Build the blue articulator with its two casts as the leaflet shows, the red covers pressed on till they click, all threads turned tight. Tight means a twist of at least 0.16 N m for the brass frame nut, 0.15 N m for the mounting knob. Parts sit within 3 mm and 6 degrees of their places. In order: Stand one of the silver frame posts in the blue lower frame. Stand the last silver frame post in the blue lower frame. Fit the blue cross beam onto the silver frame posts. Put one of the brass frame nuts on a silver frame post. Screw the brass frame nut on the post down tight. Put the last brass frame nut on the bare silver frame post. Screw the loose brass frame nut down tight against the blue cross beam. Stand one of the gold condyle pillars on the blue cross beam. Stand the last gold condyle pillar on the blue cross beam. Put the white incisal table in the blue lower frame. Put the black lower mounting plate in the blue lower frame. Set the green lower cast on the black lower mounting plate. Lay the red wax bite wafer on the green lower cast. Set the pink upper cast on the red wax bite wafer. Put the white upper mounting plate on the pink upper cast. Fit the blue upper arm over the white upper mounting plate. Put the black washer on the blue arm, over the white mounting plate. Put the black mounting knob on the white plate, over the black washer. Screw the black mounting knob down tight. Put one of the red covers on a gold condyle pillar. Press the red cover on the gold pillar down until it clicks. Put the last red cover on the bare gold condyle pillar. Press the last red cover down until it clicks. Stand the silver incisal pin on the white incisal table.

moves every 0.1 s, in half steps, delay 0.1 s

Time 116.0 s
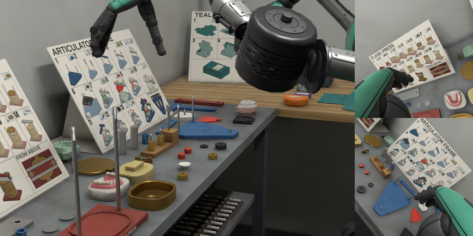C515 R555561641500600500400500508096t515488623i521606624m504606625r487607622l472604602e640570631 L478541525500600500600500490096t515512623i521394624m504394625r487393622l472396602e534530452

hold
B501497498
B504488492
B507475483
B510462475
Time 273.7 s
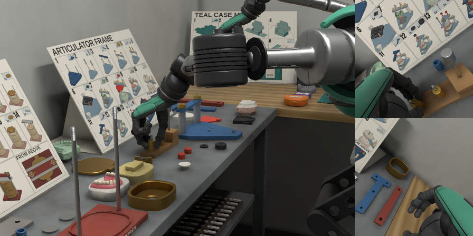C515 R542576722500600500408500539030t515524624i524569625m506570625r490540566l478539559e647543702 L483611597501600500592499461009t515466624i524443625m506442625r490460565l479460559e518543504

Lt501485495i498508497m499508497r500500497
Lr500500497l501500498
Ll501499498
L500500500r500500497l500500498
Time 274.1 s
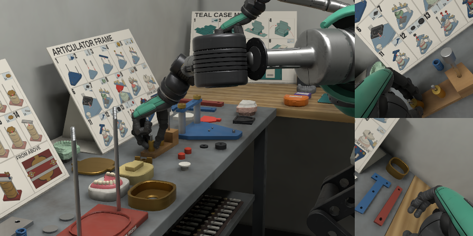C515 R542576722500600500408500539030t515524624i524569625m506570625r490540566l478539559e647543702 L483611597501600500592499461007t515465624i523443625m506443625r490460562l479460556e518543504

Ll500500498
Lr500499497l500500498
hold
L500498500r500499498l500499498
L500494500
L500482500e500486502
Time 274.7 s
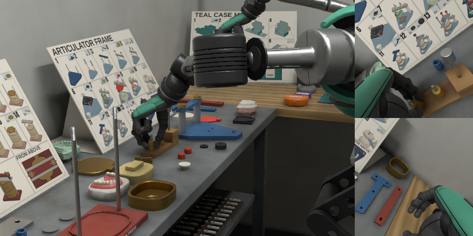C515 R542576722500600500408500539030t515524624i524569625m506570625r490540566l478539559e647543702 L483611597501600500592499461007t515466624i523443625m505443625r490459557l478459552e518543504

L500468500r500499499l500499499
L502454502
L505444508
L514432523r499498499
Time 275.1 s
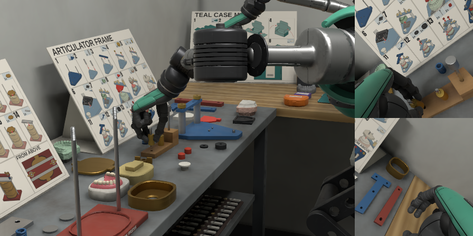C515 R542576722500600500408500539030t515524624i524569625m506570625r490540566l478539559e647544702 L483604597501600500592499461007t515466624i523443625m505443625r490458556l478458551e519539503

L523422540e496462528
L528416551
L531418559
L537436565
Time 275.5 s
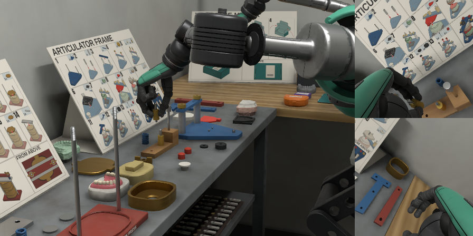C515 R542576722500600500408500539030t515524624i524569625m506570625r490540566l478539559e647543702 L487588605501600500592499461007t515466624i523443625m505443625r490457556l478458551e517532511

L538452573
L543482582e495478580
L549504588
L551516591
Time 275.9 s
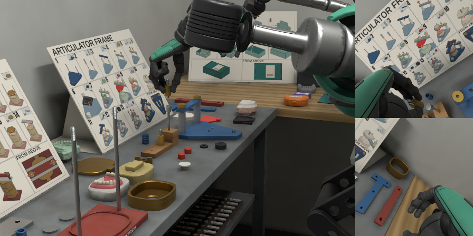C515 R542576722500600500408500539030t515524624i524569625m506570625r490540566l478539559e647544702 L496581621501600500592499461007t515466624i523443625m505443625r490457556l478458551e516528528

L550518593
L551520591
L549522586e519504588
L540518572502500502500
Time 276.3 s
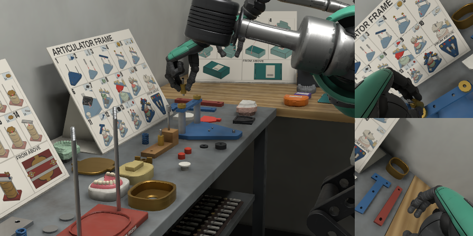C515 R542576722500600500408500539030t515524624i524569625m506570625r490540566l478539559e647544702 L506585640501600499592499461007t515466624i523443625m505443625r490457556l478458551e518530548

L530514555
L518508530
hold
hold
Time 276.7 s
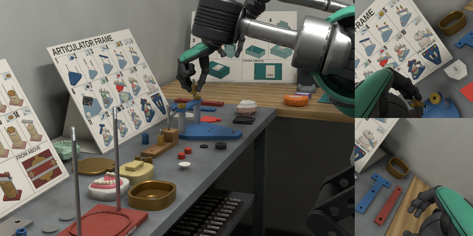C515 R542576722500600500408500539030t515524624i524569625m506570625r490540566l478539559e647544702 L511588650500600500592500461007t515466624i523443625m505443625r490457556l478458551e520531556

Lt500485495
hold
hold
L500498500
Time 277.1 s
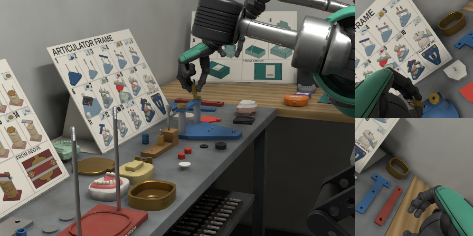C515 R542576722500600500408500539030t515524624i524569625m506570625r490540566l478539559e647544702 L511587650500600500592500461007t515465624i523443625m505443625r490457556l478458551e520531555

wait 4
L500502500
L498506500
L496508502500500502500
L496506502
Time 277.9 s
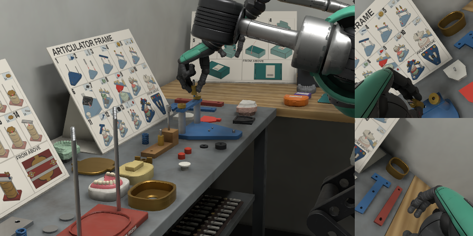C515 R542576722500600500408500539030t515524624i524569625m506570625r490540566l478539559e647544702 L511588650500600500592500461007t515465624i523443625m505443625r490457556l478458551e520531556

L498506500500500502500
L498506500500500502500
L500508500
L500510500
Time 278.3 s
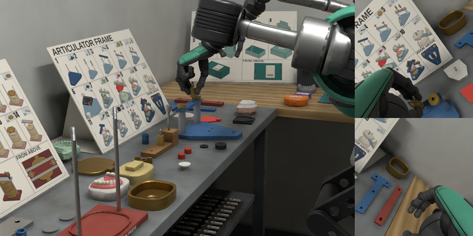C515 R542576722500600500408500539030t515524624i524569625m506570625r490540566l478539559e647544702 L510590651498600500592502461007t515465624i523443625m505443625r490457556l478458551e520532556

L500508500
L500506500
L500504500
L500506498
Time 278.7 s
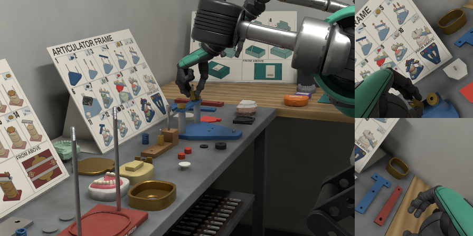C515 R542576722500600500408500539030t515524624i524569625m506570625r490540566l478539559e647544702 L510592651498600500592502461007t515465624i523443625m505443625r490457556l478458551e520533556

L500506498
L500506500
L500506500
hold
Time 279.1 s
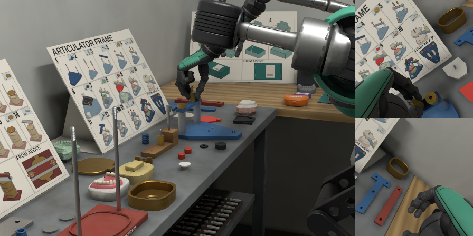C515 R542576722500600500408500539030t515524624i524569625m506570625r490540566l478539559e647544702 L510593651498600500592502461007t515465624i523443625m505443625r490457556l478458551e520533556

L500502500
L500502500
hold
L500500500
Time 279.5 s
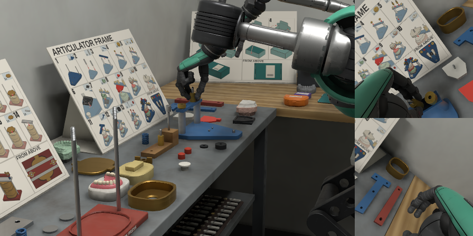C515 R542576722500600500408500539030t515524624i524569625m506570625r490540566l478539559e647544702 L510593651498600500592502461007t515465624i523443625m505443625r490457556l478458551e520533556

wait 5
Lt500493498i499504499m500504498
Lt501500500i500501500m500501500
Lt500501500i500499500m500499500
Lt500501500i500498500m500498500
L500500498t500502500i500497500m500497500
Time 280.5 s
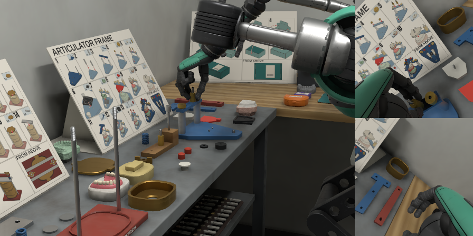C515 R542576722500600500408500539030t515524624i524569625m506570625r490540566l478539559e647544702 L510593651498600500592502461011t515468624i523442625m505442625r490457556l478458551e520533556

Lt500502500i500497500m500497500
L500498500t500509500i500491500m500489500r500502504l500501503
Lt500514500i500486500m500485500r500501503
Lt500516500i500483500m501483500r500502507l501502506
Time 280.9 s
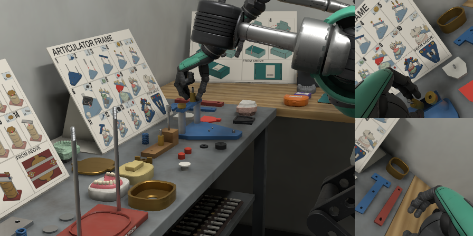C515 R542576722500600500408500539030t515524624i524569625m506570625r490540566l478539559e647544702 L510593651498600500592502461028t515475624i523433625m505432625r490458558l478459553e520533556

Lt500510500r500500504l501501503
Lr500500504l500500503
Lm500499500r500500502l500500502
Lr500500502
Lr500500502
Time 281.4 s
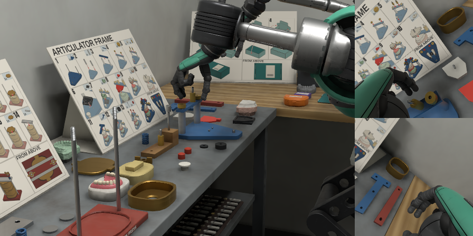C515 R542576722500600500408500539030t515524624i524569625m506570625r490540566l478539559e647544702 L510593651498600500592502461050t515485624i524421625m506421626r490459564l478460558e520533556

Ll501500501
Lr500501501
hold
Lr500501501l500501501
L500486500
L500462500
L495438490
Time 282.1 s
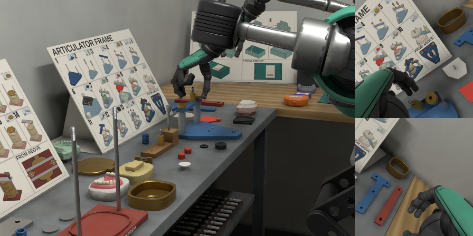C515 R542576722500600500408500539030t515524624i524569625m506570625r490540566l478539559e647544702 L510590651498600500592502461049t515485624i524421625m506421626r490460566l478461560e520532556

L486428471
L472440445e487472441
L460470422500502500500e481484418
L452496406500502498500e478500400
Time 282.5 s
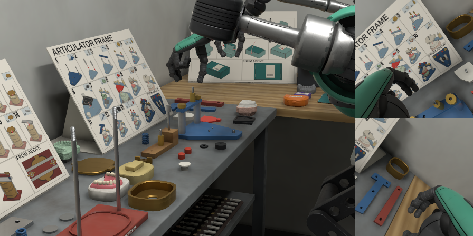C515 R542576722500600500408500539030t515524624i524569625m506570625r490540566l478539559e647544702 L505579641498600500592502461049t515485624i524421625m506421626r490460566l478461560e518527545

L448506399e483508394
L448510399e491510397
L448508399498502498500e499510398
L453520410e504514410
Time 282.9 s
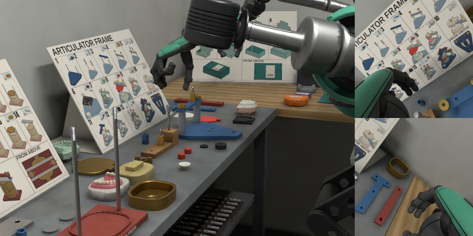C515 R542576722500600500408500539030t515524624i524569625m506570625r490540566l478539559e647544702 L494580620499600500591501459049t515485624i524421625m506421626r490460566l478461560e516529523

L462542427
L474558450
L484564471
L493550487
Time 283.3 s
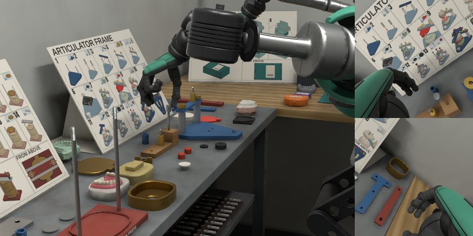C515 R542576722500600500408500539030t515524624i524569625m506570625r490540566l478539559e647544702 L489591608500600500591500459049t515485624i524421625m506421626r490460566l478461560e517535512

L498526498
hold
hold
hold
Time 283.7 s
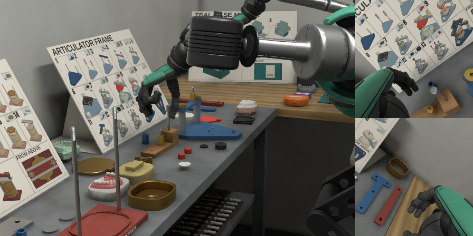C515 R542576722500600500408500539030t515524624i524569625m506570625r490540566l478539559e647544702 L488594608500600500591500459049t515485624i524421625m506421626r490460566l478461560e516536512

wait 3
L502518498500500498500t500494500i500506500m500506500
L502538498t500489500i500511500m500512500
L500550500t500488500i500512500m500512500
L500548502t500490500i500512500m500513500e497512508
